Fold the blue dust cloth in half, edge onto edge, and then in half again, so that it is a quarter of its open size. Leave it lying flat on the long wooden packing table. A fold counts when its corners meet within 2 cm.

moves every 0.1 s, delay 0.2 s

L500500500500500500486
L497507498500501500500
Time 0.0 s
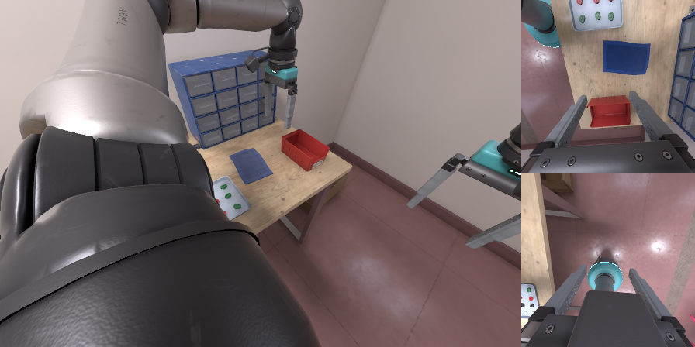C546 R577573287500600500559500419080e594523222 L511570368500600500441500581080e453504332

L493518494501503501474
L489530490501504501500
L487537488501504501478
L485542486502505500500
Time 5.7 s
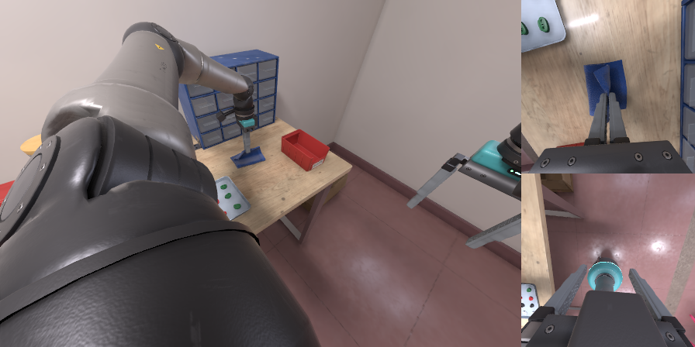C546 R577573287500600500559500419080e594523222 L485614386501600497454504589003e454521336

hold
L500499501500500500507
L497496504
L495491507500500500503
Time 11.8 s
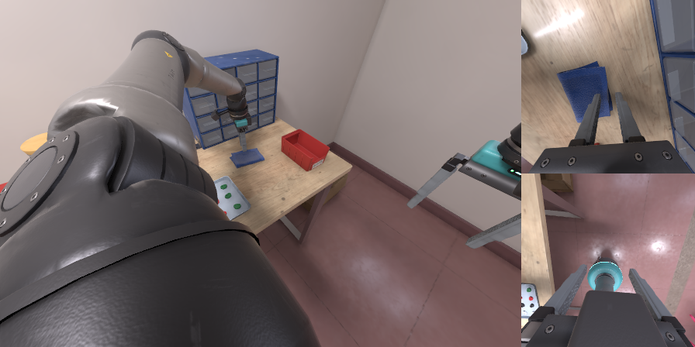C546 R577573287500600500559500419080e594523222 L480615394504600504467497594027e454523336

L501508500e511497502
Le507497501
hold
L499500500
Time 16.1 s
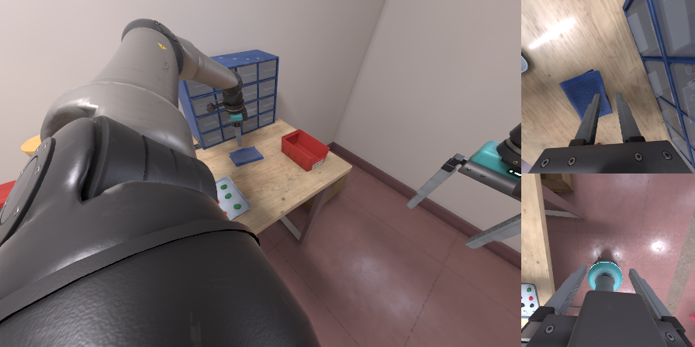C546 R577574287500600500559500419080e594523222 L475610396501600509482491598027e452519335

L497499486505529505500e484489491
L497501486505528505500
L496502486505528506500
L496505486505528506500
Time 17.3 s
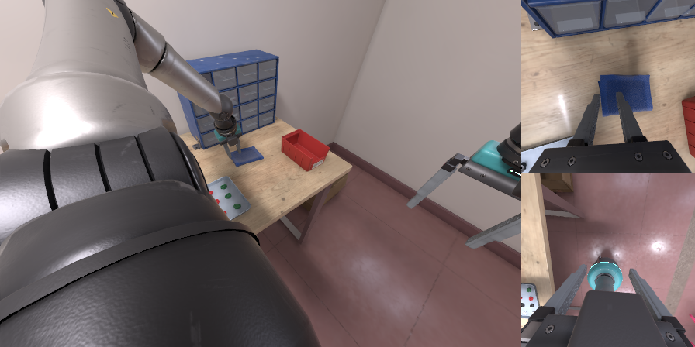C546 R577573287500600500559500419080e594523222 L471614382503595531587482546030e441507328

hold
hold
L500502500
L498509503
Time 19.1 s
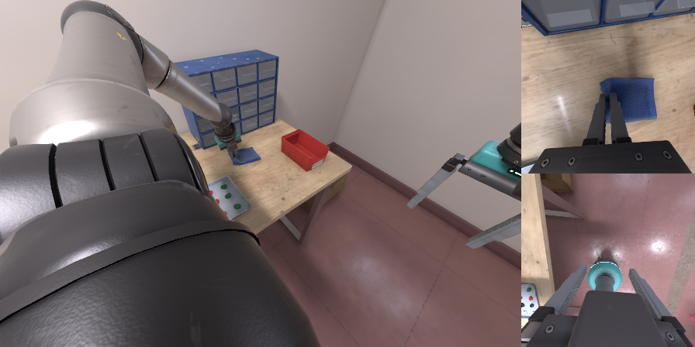C546 R577573287500600500559500419080e594523222 L470620384504595531587482546006e439515329

L499505499
Le493512498
L500505499
Le494513498
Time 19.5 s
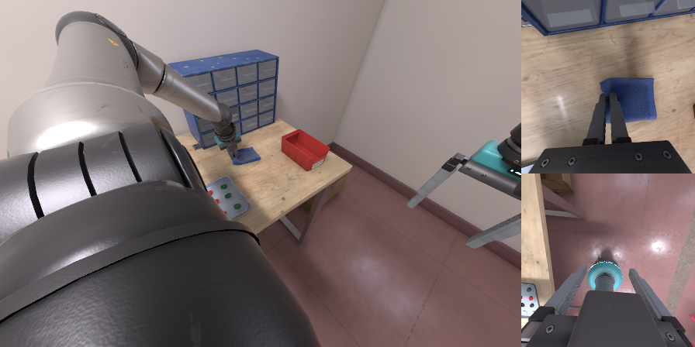C546 R577573287500600500559500419080e594523222 L470620384504595531587482546006e436517328

hold
L500505499e495511498
Le495511498
L500505499
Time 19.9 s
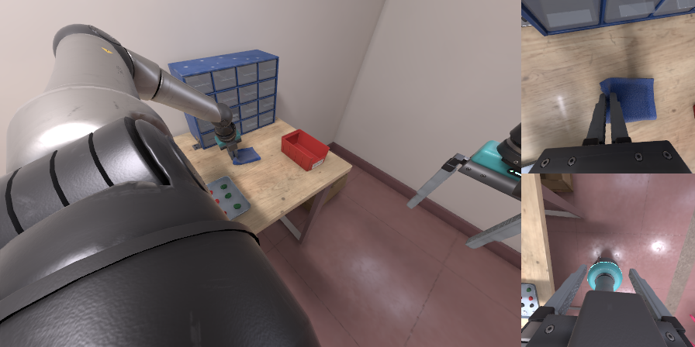C546 R577573287500600500559500419080e594523222 L470620384503595531587482546006e434521327

L500505499500501501500
Le498508500
L502498500497501504500
L506486501494501511500
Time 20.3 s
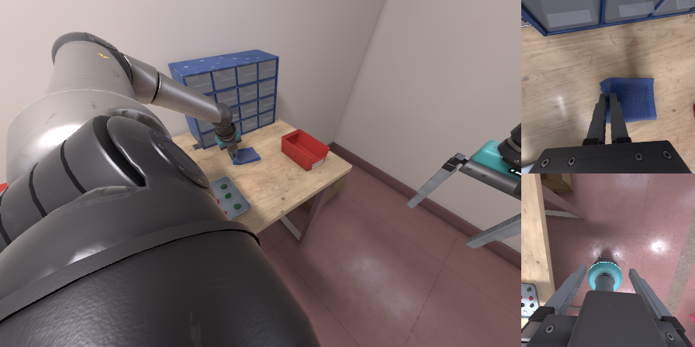C546 R577573287500600500559500419080e594523222 L470620384503595531587482545006e432523326

L512478504492502517500
L518475507492502518500
L523481509492502518500
L526493510492502518500
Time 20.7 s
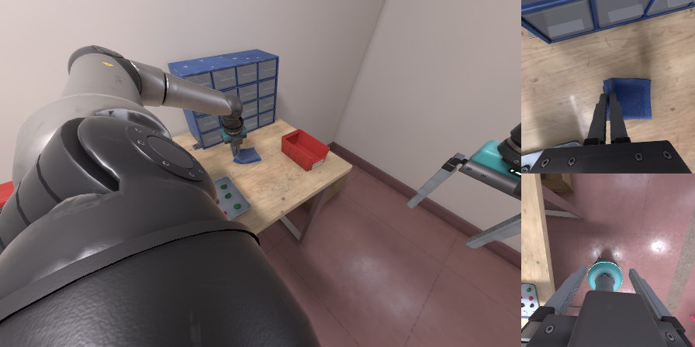C546 R577573287500600500559500419080e594523222 L473615385491596525590497544005e435528328

L526502509492502518500e562534516
L522508507492502519500
L517511505493502519500
L511513503494502518500
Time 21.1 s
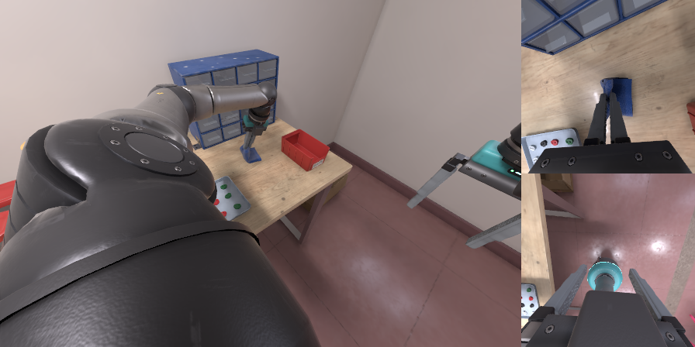C546 R577573287500600500559500419080e594523222 L483611389467594513588526540005e455544335

L505509502495502514500
hold
L499501500500501502500
hold
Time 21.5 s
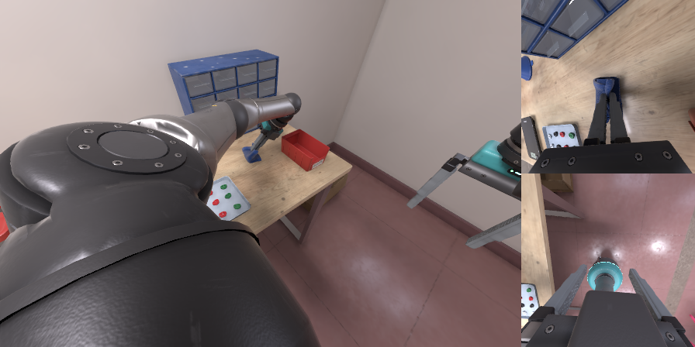C546 R577573287500600500559500419080e594523222 L489616391445584505580550533005e482551336

hold
hold
L499500500500500500512
hold
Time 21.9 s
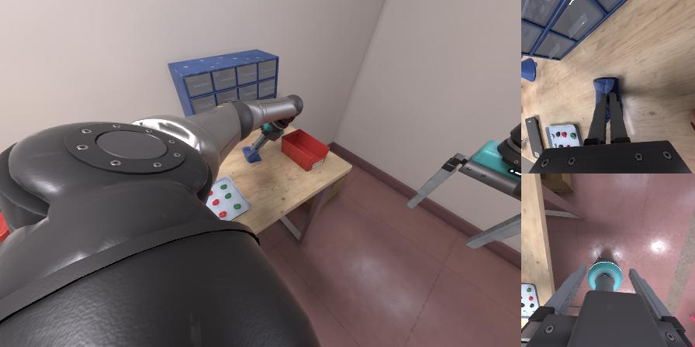C546 R577573287500600500559500419080e594523222 L489616391444583505579551532005e483551335

hold
hold
L501499500500500500507
L504495502
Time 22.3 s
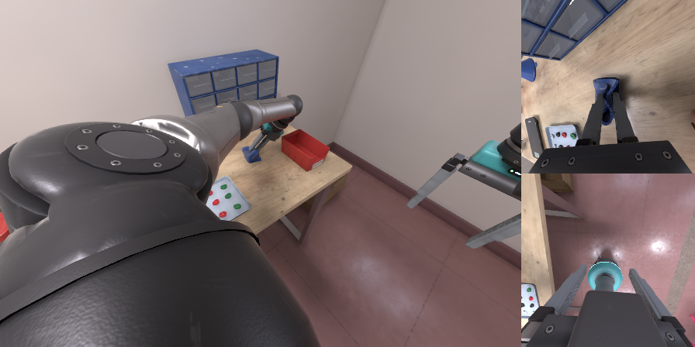C546 R577573287500600500559500419080e594523222 L488616391444583505579551532017e482551335

L508491504500500500503
L510486504
L510484504500499499495
L505489501502499495497
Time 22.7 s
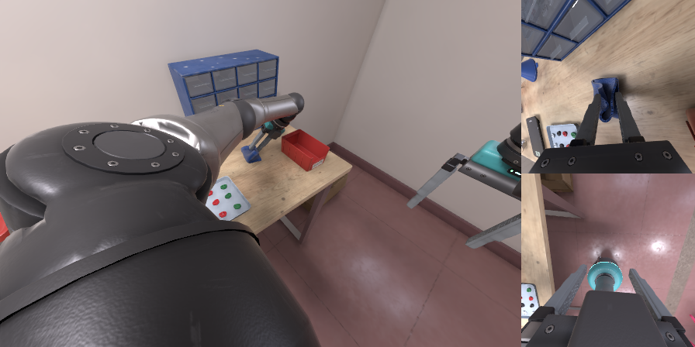C546 R577573287500600500559500419080e594523222 L490614392444583505579551533027e485550335

L500495495505498490500
L496497492506497487496
L496501491507497484500
L496507489509497481494
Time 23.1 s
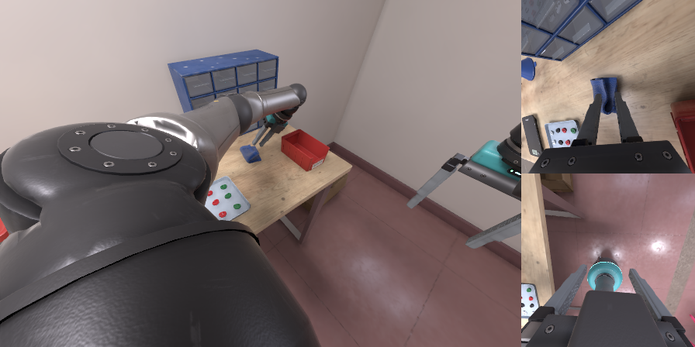C546 R577573287500600500559500419080e594523222 L492610392450587507582544536024e479548337

L496514491510496478500
L499521496509496478500
L501521499506497484500
L501518499
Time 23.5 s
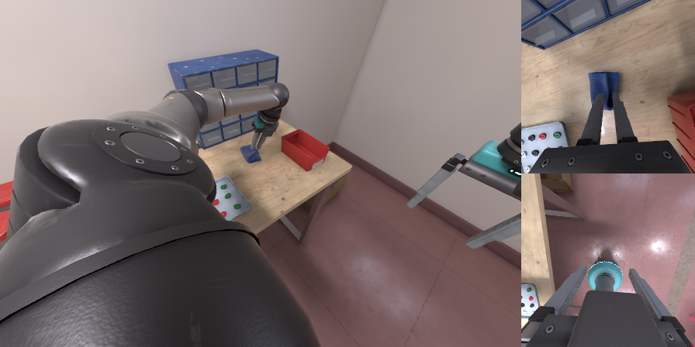C546 R577573287500600500559500419080e594523222 L491612387475595518589515544016e455545335

L501513500500500498500
L500510500
L500507499
hold
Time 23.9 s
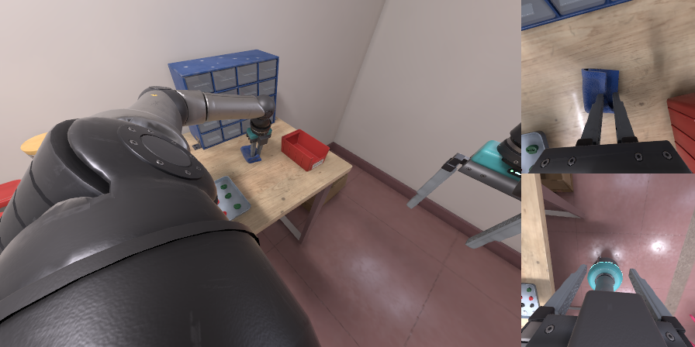C546 R577573287500600500559500419080e594523222 L491619387488597523588500547016e448544333

hold
L501501499
L501495499499501500522
L501485498
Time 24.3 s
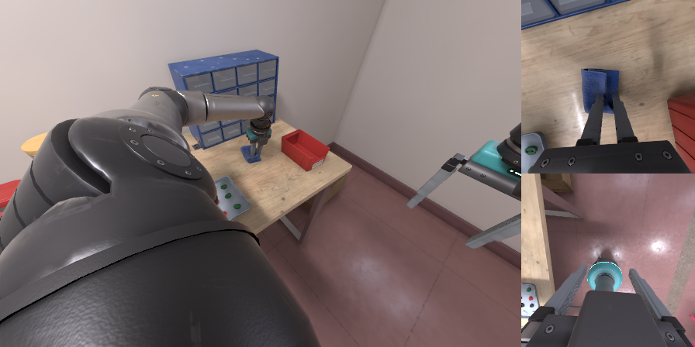C546 R577573287500600500559500419080e594523222 L491619387488596523588500547016e448544333

L501474498500501500540
L500465495500500500534
L501460490
L502458485
